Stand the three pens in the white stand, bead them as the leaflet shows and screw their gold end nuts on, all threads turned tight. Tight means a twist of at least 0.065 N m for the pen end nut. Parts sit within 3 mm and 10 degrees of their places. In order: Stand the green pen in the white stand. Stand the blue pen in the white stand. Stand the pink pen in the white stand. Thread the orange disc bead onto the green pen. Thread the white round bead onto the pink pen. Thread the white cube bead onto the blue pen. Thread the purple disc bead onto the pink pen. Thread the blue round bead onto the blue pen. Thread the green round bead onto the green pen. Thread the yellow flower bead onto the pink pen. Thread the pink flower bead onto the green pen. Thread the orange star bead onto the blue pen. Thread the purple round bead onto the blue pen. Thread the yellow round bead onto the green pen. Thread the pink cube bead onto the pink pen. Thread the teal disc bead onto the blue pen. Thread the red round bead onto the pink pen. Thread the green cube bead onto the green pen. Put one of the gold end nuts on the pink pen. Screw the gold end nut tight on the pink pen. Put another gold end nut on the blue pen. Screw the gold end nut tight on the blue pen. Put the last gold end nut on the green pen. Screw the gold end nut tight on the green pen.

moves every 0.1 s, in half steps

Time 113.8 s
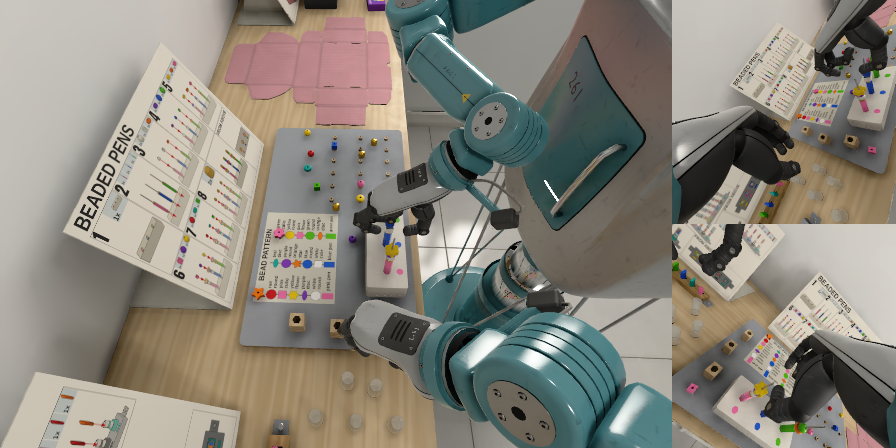C556 R518620326499600500400499503018t517523607i517570608m506543574e532579396 L512612278500600500585501447021t515471625i524436625m507435626e580552212

R446470536500490500500e480460550
R427496546500490500500e489478566
R418520550500488500500
R415536549500488500500
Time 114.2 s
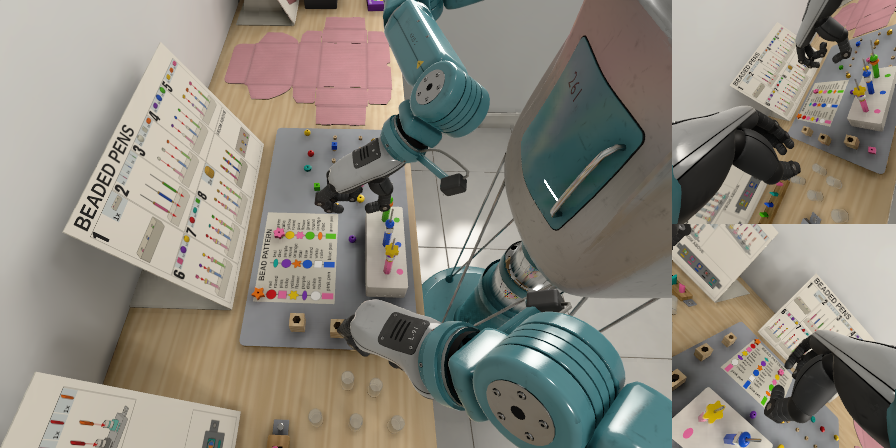C556 R503620335500600500400500495018t517523607i517570608m506543574e529574408 L512612278500600500585500447021t515471625i524436625m507435626e580552212

R417550548500486500500
R420558545500486500500
R422564541500488500500
R427570537498488501500
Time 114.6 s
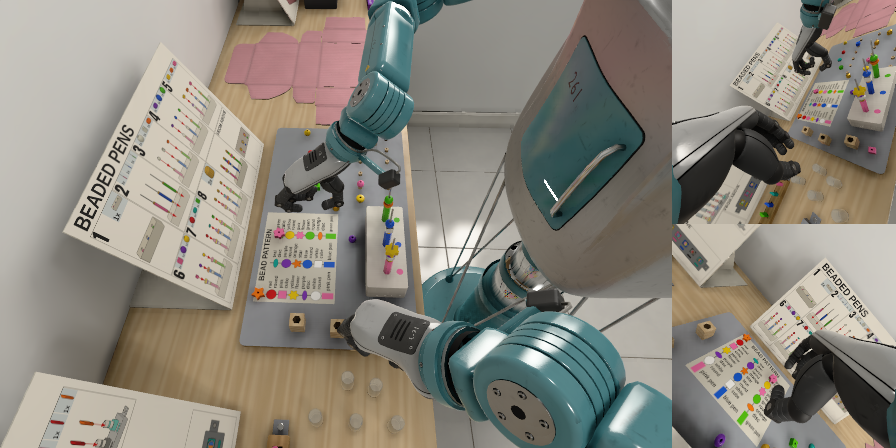C556 R486633344500600501401500486018t517523607i517570608m506543574e531576417 L512612278500600500585501447021t515471625i524436625m507435626e580552212

R429574533498486501500
R434578529498486501500
R439578522498488501500
R452572515501490502500
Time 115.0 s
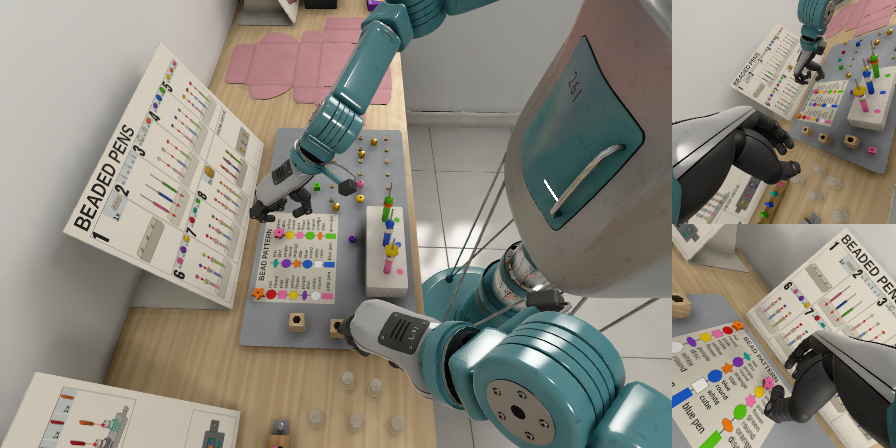C556 R472649350500600500403500477018t517523607i517570608m506543574e533581417 L512612278500600500585500447021t515471625i524436625m507435626e580552212

R468552507501492502500
R481534503
R491518500
hold
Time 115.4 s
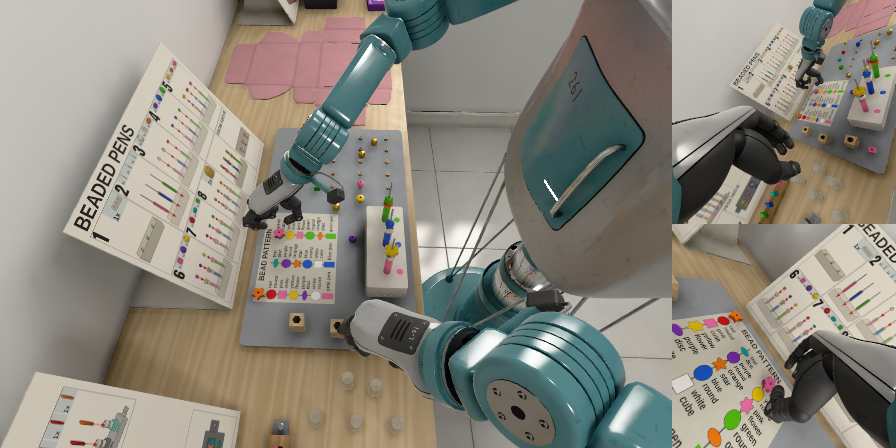C556 R469655351500600500403500474018t517523607i517570608m506543574e534584413 L512612278500600500585500447021t515471625i524436625m507435626e580552212

hold
hold
hold
R502508499498500501500
R502520499499498503500
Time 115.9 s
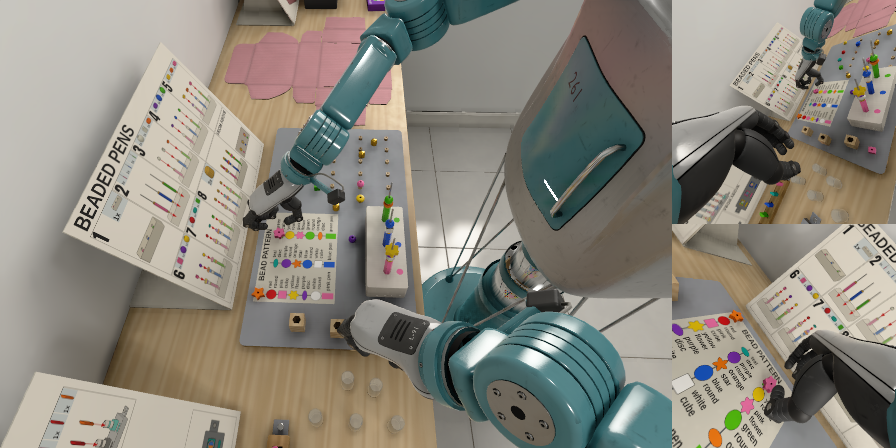C556 R469655350500600500403500474018t517523607i517570608m506543574e534585413 L512612278500600500585500447021t515471625i524436625m507435626e580552212

R501532502499498503500
R501536502499500503500
R500532500499500503500
R500522500
